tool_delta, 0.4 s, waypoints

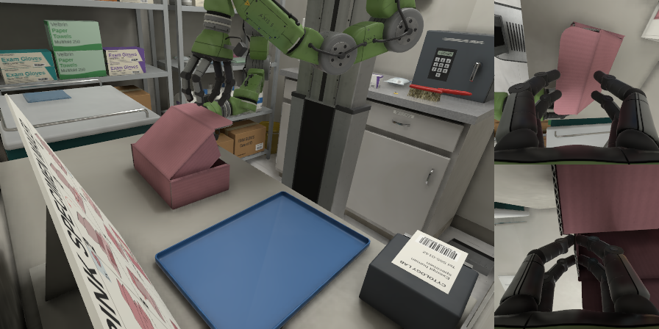R -192 292 780, -79 14 -60, 60 -4 -80, 0, tips 19 -8 146, 18 5 146, -18 8 146, -18 -6 146. L -87 192 706, -15 98 -11, -65 -18 -74, 50, tips 18 33 147, 18 -33 147, -18 -33 147, -18 33 146. Base. Camera 1279, 2 46 89, 100 -5 0

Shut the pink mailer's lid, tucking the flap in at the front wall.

R501499500500500500500t500499500i500501500m500501500r500499500 L471508529514502519501i500500500m500500500r500500500 B500500500
